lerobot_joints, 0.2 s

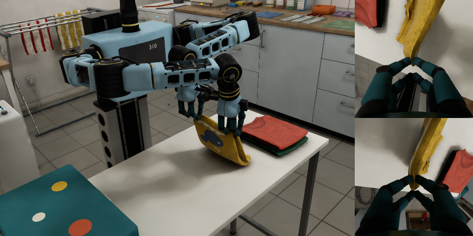R joints 98 10 -96 72 108 -80 -48, 500 45 167, -7 20 -98, -31 93 21, 0, tips 19 -8 131, 19 8 132, -19 6 132, -19 -3 132. L joints 105 18 -97 113 -74 94 21, 333 32 167, -6 20 -98, 31 -93 -21, 0, tips 18 5 132, 19 -11 132, -19 -6 130, -19 3 131. Torso joints 663. Base. Camera 1087 -632 688, -69 55 -47, 64 76 -6
{"right_j1.pos": 98.5, "right_j2.pos": 9.5, "right_j3.pos": -96.1, "right_j4.pos": 71.9, "right_j5.pos": 108.2, "right_j6.pos": -79.7, "right_j7.pos": -47.5, "right_grip.pos": 0, "right_thumb_x.pos": 18.8, "right_thumb_y.pos": -8.2, "right_thumb_z.pos": 131.2, "right_index_x.pos": 18.6, "right_index_y.pos": 7.8, "right_index_z.pos": 132.2, "right_middle_x.pos": -18.6, "right_middle_y.pos": 6.0, "right_middle_z.pos": 131.7, "right_ring_x.pos": -18.6, "right_ring_y.pos": -2.9, "right_ring_z.pos": 132.2, "left_j1.pos": 105.0, "left_j2.pos": 17.6, "left_j3.pos": -97.0, "left_j4.pos": 112.5, "left_j5.pos": -73.7, "left_j6.pos": 93.6, "left_j7.pos": 21.4, "left_grip.pos": 0, "left_thumb_x.pos": 18.5, "left_thumb_y.pos": 4.8, "left_thumb_z.pos": 132.2, "left_index_x.pos": 18.6, "left_index_y.pos": -11.4, "left_index_z.pos": 131.8, "left_middle_x.pos": -18.6, "left_middle_y.pos": -6.0, "left_middle_z.pos": 130.4, "left_ring_x.pos": -18.6, "left_ring_y.pos": 3.0, "left_ring_z.pos": 130.7, "t1.pos": 663.0, "forward.pos": 0.0, "left.pos": 0.0, "turn_left.pos": 0.0}

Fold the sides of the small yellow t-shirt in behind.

{"right_j1.pos": 100.1, "right_j2.pos": 6.4, "right_j3.pos": -95.9, "right_j4.pos": 69.0, "right_j5.pos": 108.2, "right_j6.pos": -82.3, "right_j7.pos": -46.8, "right_grip.pos": 0, "right_thumb_x.pos": 18.1, "right_thumb_y.pos": 24.8, "right_thumb_z.pos": 107.8, "right_index_x.pos": 18.6, "right_index_y.pos": -38.4, "right_index_z.pos": 89.6, "right_middle_x.pos": -18.6, "right_middle_y.pos": -37.9, "right_middle_z.pos": 90.4, "right_ring_x.pos": -18.6, "right_ring_y.pos": 41.8, "right_ring_z.pos": 87.8, "left_j1.pos": 105.9, "left_j2.pos": 21.0, "left_j3.pos": -95.3, "left_j4.pos": 114.8, "left_j5.pos": -72.9, "left_j6.pos": 93.5, "left_j7.pos": 20.6, "left_grip.pos": 0, "left_thumb_x.pos": 18.4, "left_thumb_y.pos": -29.9, "left_thumb_z.pos": 105.5, "left_index_x.pos": 18.6, "left_index_y.pos": 35.5, "left_index_z.pos": 91.8, "left_middle_x.pos": -18.6, "left_middle_y.pos": 34.5, "left_middle_z.pos": 92.8, "left_ring_x.pos": -18.6, "left_ring_y.pos": -38.1, "left_ring_z.pos": 91.6, "t1.pos": 663.0, "forward.pos": 0.0, "left.pos": 0.0, "turn_left.pos": 0.0}
